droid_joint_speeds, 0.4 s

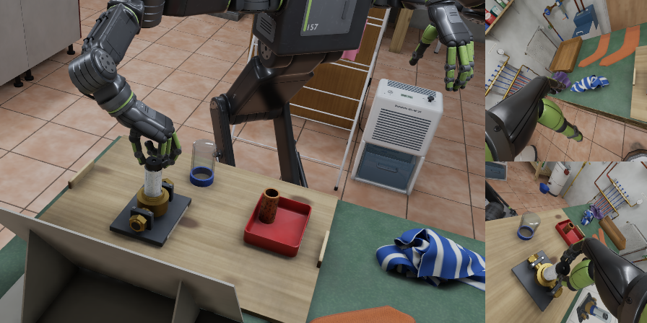R joints 102 78 -113 50 137 -90 -102, 397 -581 169, 2 2 -100, 34 94 2, 28, tips 15 26 125, 24 68 126, 7 69 126, -10 40 66, -21 39 60. L joints 100 13 -70 92 64 -103 72, 506 -10 362, 0 0 -100, -100 0 0, 96, tips 15 12 123, 21 -106 124, 4 -106 125, -13 -107 122, -28 -104 102. Torso joints 427. Base. Camera 1204 -847 777, -71 41 -57, 42 90 12

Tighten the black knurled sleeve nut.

[0.12, 0.49, 0.13, 0.74, -0.32, 0.75, 1.18, 0.89, 0.003, 0.051, -0.013, -0.002, -0.031, -0.005, -0.003, -0.029, -0.008, 0.000, 0.000, -0.011, 0.001, 0.003, -0.011, 0.00, 0.00, 0.00, 0.00, 0.00, 0.00, 0.00, 0.00, 0.000, 0.000, 0.000, 0.000, 0.000, 0.000, 0.000, 0.000, 0.000, 0.000, 0.000, 0.000, 0.000, 0.000, 0.000, 0.000, 0.000, 0.000, 0.000]
